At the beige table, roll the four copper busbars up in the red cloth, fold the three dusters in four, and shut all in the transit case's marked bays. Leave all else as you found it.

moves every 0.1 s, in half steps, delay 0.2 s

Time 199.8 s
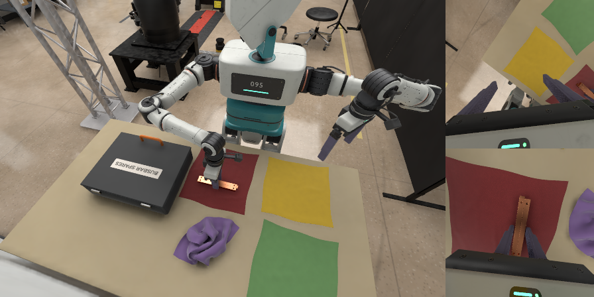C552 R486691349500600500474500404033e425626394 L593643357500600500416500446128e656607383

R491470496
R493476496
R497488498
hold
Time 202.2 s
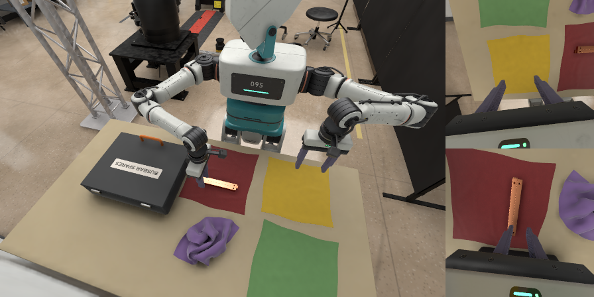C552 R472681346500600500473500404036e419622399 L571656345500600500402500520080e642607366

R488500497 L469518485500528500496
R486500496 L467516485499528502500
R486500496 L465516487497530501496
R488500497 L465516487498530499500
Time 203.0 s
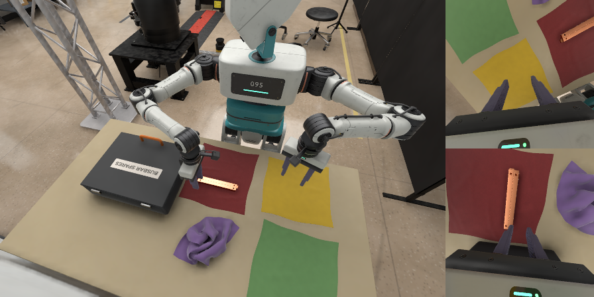C552 R466681345500600500473500404036e417622401 L556663339500600500420500560063e629609356

R488502497 L464512489500528500496
R489502495 L464512486500528500500
R489502495 L464512486499528502497
R489502495 L462512489499530502500
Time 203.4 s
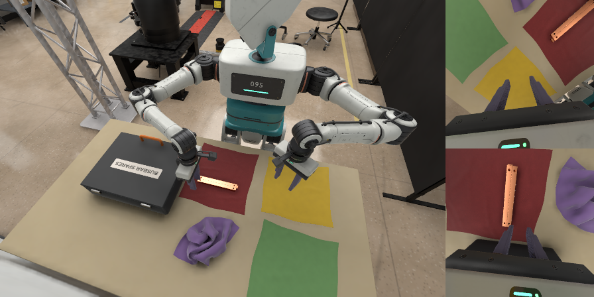C552 R464681344500600500473500404036e416622402 L548666336500600500436500576055e621610353

R491504496 L462512489500530500497e467500488
R491504496 L463514488500528500500e464498489
R489504498 L461514486499528502497
R491504496 L460514488499528502500
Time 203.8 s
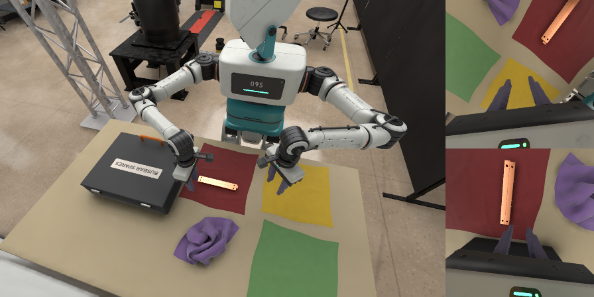C552 R462682343500600500473500404036e416622402 L540669333500600501455500589049e613611350

R491504496 L459514490498528499497
R491504496 L460516488498528499500
R489504495 L460518488499528502500
R491504496 L458520487499528502500
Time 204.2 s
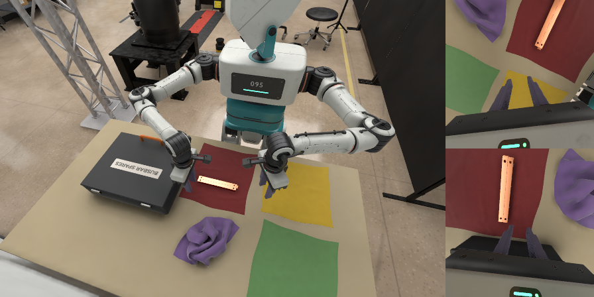C552 R460683342500600500473500404036e415622403 L532671331500600500473500596043e605612347

R491506496 L457522486500530500496
R491508496 L456524488500530500500
R492508495 L457528489499528502500
R492512495 L457534486499528502500
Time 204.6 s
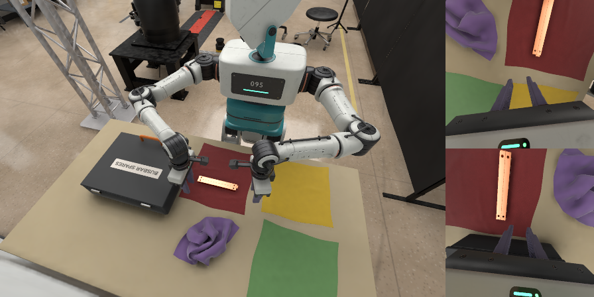C552 R457684341500600500473500404036e415622403 L521677328501600501498499600039e595614346

R492516495 L458540484499526502500
R492520497 L463542488500522500500
R494520498 L469538489497518501497
R495516497 L477528495497512501500
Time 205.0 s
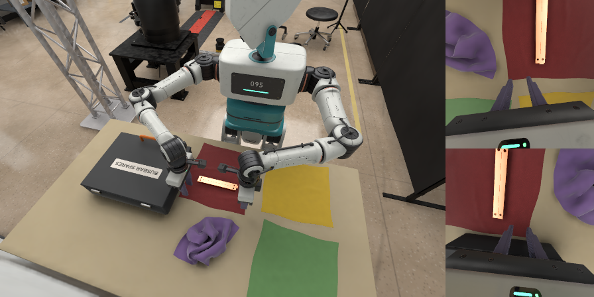C552 R455687340500600500473500404036e415623403 L512685325500600501518499598039e585618346

R497510498 L488518497499508502500
L494508498
L498502499500500500500
hold
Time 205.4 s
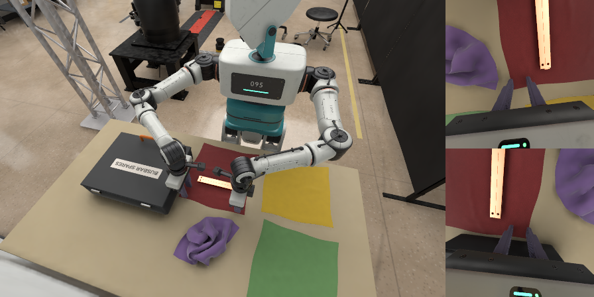C552 R454690340500600500473500404036e415625404 L508690324500600500527500596036e579622347

hold
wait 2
R500506500 L500506500
R500512500 L500512500
R500514500 L500514500
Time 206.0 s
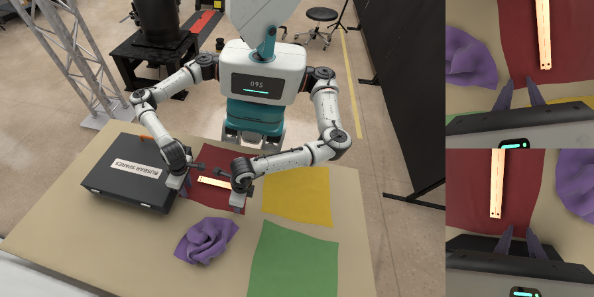C552 R455690340500600500473500404036e415625404 L508690324500600500527500596036e579622347

R500512500 L500512500e500498500
hold
hold
R501500498
